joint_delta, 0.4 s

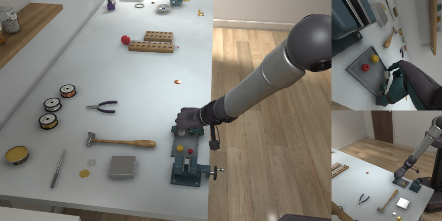R joints -65 75 -32 94 13 -18 -3, 537 299 16, 34 -35 -87, 71 70 0, 58, tips 15 -3 125, 15 95 126, 6 45 63, -10 43 56, -22 42 51. Torso joints 768. Camera -26 826 748, 61 -47 -64, -61 -79 0

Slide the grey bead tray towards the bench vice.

R465504490507527509503485t500511502i500488502m500500500r500500500l500500500
